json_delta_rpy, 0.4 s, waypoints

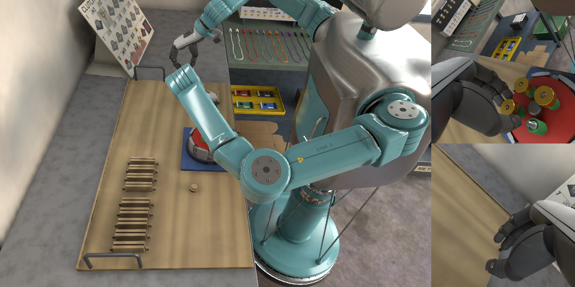R 536 -271 969, 0 0 -100, 100 0 0, 26, tips 15 26 125, 24 68 125, 6 67 125. L 467 19 959, 2 0 -100, 46 89 1, 25, tips 16 -27 125, 24 -67 126, 6 -66 125. Base. Camera 508 676 1552, -8 -69 -72, -100 4 8

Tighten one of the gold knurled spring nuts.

{"right": {"position": {"x": -0.3, "y": 0.6, "z": 0.4}, "thumb": {"thumb_x": -0.4, "thumb_y": 0.2, "thumb_z": 0.2}, "index": {"index_x": 0.3, "index_y": 0.2, "index_z": 0.0}, "middle": {"middle_x": 0.1, "middle_y": 0.5, "middle_z": 0.1}}, "left": {"position": {"x": -0.7, "y": 1.3, "z": -0.1}, "rotation": {"roll": -0.5, "pitch": 0.4, "yaw": 47.9}, "thumb": {"thumb_x": -1.0, "thumb_y": 0.0, "thumb_z": 0.0}, "index": {"index_x": 0.0, "index_y": 0.8, "index_z": 0.0}, "middle": {"middle_x": 0.0, "middle_y": -1.0, "middle_z": 0.0}}, "base": {"forward": 0.0, "left": -0.2, "turn_left": 0.0}}
